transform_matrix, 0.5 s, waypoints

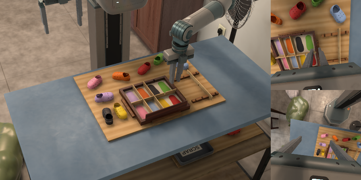R 389 -436 329, 0 0 -100, 0 100 0, 128. L 629 -23 78, 0 0 -100, 3 100 0, 22. Base. Camera 1600 -783 1118, -64 37 -68, 47 88 4
right matrix: -1.000 0.000 -0.002 0.389 0.000 1.000 0.003 -0.436 0.002 0.003 -1.000 0.329; gripper: 0.128
left matrix: -0.999 0.033 0.003 0.629 0.033 0.999 -0.004 -0.023 -0.003 -0.004 -1.000 0.078; gripper: 0.022
base: 0.000 0.000 0.000

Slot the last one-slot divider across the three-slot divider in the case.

right matrix: -1.000 0.000 -0.002 0.389 0.000 1.000 0.001 -0.437 0.002 0.001 -1.000 0.329
left matrix: -0.999 0.032 -0.002 0.631 0.032 0.999 0.001 0.100 0.002 0.001 -1.000 0.060
